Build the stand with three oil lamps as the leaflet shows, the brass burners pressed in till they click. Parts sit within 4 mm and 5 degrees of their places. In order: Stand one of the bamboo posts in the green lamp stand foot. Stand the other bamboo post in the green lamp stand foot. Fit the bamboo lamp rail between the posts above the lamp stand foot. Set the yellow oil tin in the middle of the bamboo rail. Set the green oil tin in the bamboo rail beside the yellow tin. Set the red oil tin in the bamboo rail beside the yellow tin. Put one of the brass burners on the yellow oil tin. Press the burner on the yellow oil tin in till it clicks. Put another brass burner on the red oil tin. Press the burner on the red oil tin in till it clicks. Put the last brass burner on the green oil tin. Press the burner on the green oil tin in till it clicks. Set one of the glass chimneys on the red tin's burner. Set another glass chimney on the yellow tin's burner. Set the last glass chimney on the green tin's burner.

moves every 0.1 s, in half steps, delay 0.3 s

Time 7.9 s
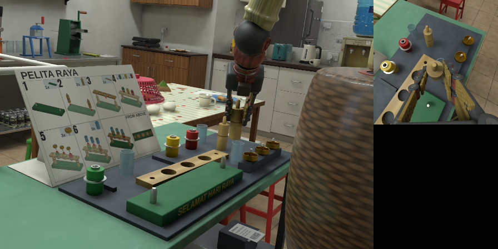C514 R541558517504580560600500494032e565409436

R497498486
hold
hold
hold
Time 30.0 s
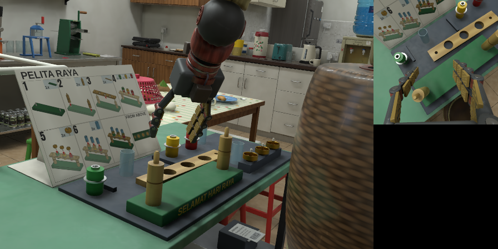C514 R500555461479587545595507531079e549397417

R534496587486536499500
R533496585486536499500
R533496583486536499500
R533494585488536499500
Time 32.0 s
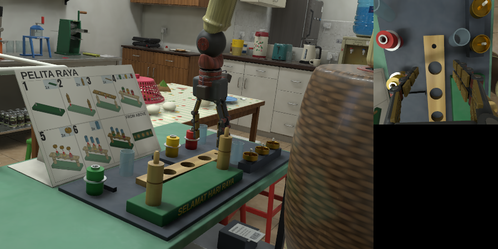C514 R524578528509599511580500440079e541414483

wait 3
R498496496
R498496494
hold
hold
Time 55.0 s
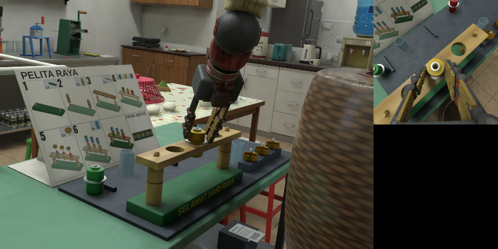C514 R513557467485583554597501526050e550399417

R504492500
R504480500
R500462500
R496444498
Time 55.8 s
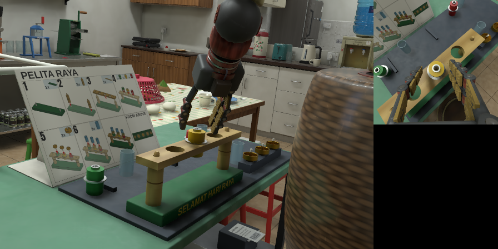C514 R512548467485583554596501526062e553390415

R433510490498490498500
R419526487498486500500
R410536486498484500500
R408540484498482500500
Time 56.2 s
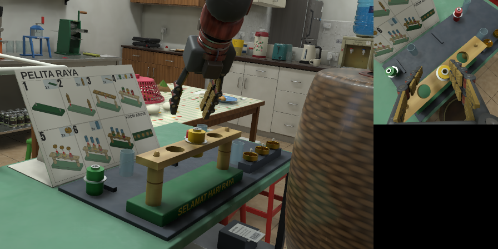C514 R503544465483583553595500530062e548389414

R408538484498482502500
R408538484498482502500
R408538486498484502500
R408538486498484502500
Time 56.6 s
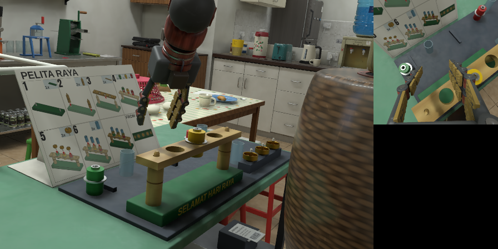C514 R483552462479584550591499541062e535398415

R421538487498486502500
R447538490500490502500
R471534494500494502500
R490530497
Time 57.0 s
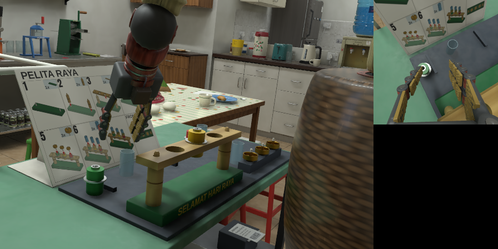C514 R464561459473585546586500551062e522408416

R498524500
R502516500
R502508500
hold
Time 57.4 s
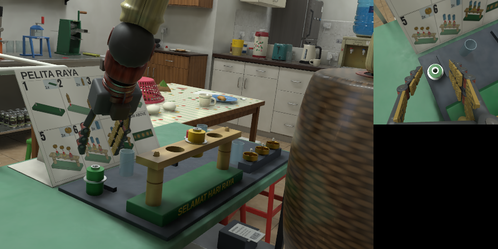C514 R457569458471584545584500554062e519415416

hold
hold
hold
R504512502
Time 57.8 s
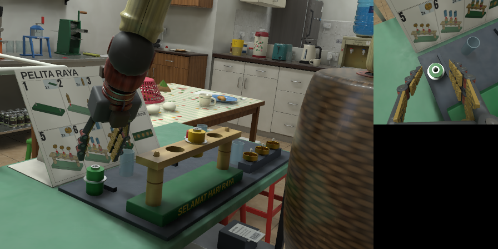C514 R457572458471584545584500554062e518417416

R502528502
R504540500500500498500
R502538500
R504530500
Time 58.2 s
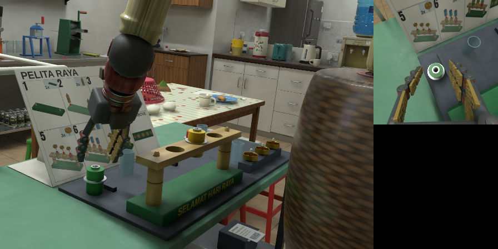C514 R457573458471584545584500554062e518417416

R504518500
hold
R504498500
hold
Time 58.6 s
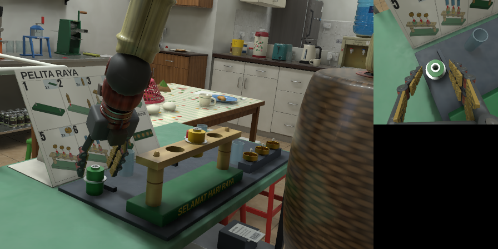C514 R457581458472585545584499554062e515425417

hold
R502498500498500500469
hold
hold
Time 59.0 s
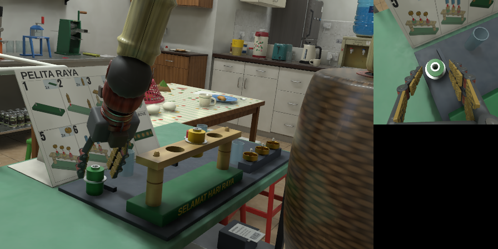C514 R457582458472585545584500554062e515426417

hold
hold
hold
hold
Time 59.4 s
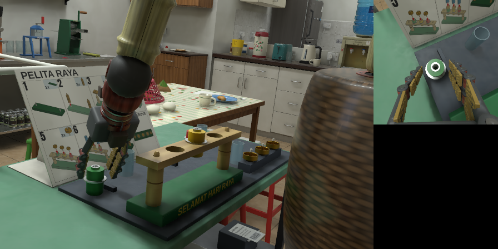C514 R457582458472585544584500554056e515426417

hold
hold
hold
hold
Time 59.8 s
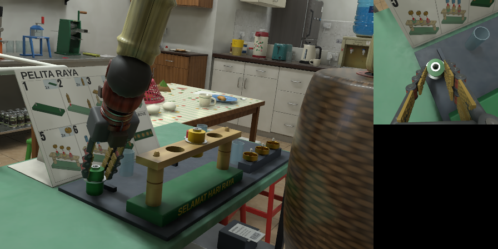C514 R457582458472585544584500554038e515426417

R504496500500500502490
R504488500
R504476500
R504454502
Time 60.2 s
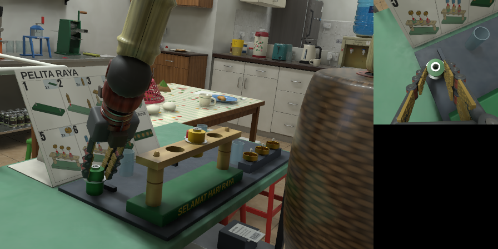C514 R457582458472585545584500554038e515426417

R506434499
R514414499
R526402496
R542400494500502498500
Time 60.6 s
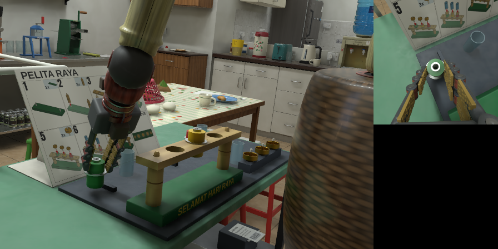C514 R457574458471585544584501554038e518419416

R557406491
R573420488502504498500
R587436485
R597450484500504500500
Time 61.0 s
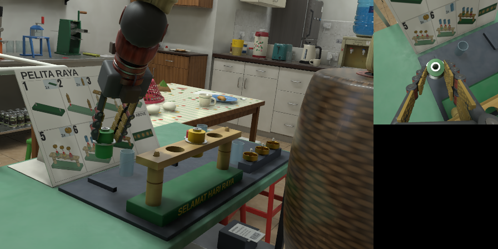C514 R463556457471585544584501553038e525405415

R605462483
R605470481500504498500
R601476481
R581484485
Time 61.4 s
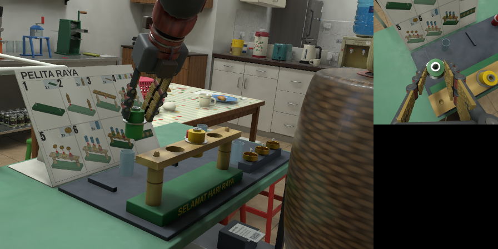C514 R484543453472585545586501552038e545389410

R553496491
R526506498
R512512501
R506512499
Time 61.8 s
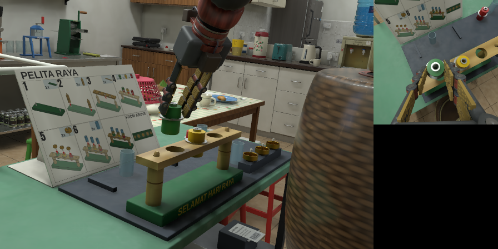C514 R500540450473585546586500551038e557384406

R506512499
R506510499
R504506500
R504502500
